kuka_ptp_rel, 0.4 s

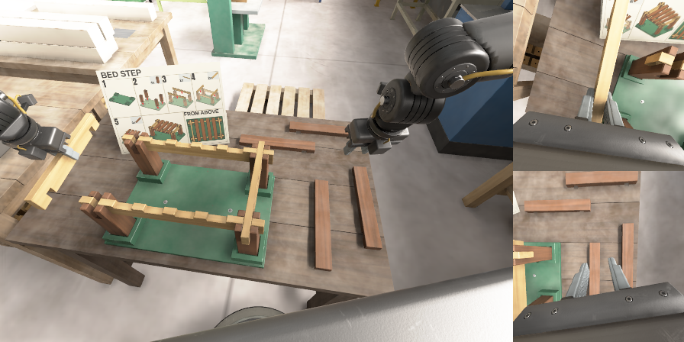R joints 118 49 -124 132 -67 -14 -7, 475 -332 256, 34 -4 -94, -9 -100 0, 36. L joints 102 50 -115 87 -58 1 -65, 624 416 213, 31 -6 -95, -21 -98 0, 18. Torso joints 791. Base. Head -10 53. Camera 123 -13 699, 59 -10 -80, -17 -98 0

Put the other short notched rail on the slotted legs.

R: PTP_REL {A1 0.01, A2 -0.02, A3 0.00, A4 0.08, A5 -0.02, A6 -0.04, A7 0.09}
L: PTP_REL {A1 2.08, A2 -3.93, A3 3.76, A4 11.95, A5 -4.95, A6 -3.61, A7 11.12}
L: GRIP(0.0)
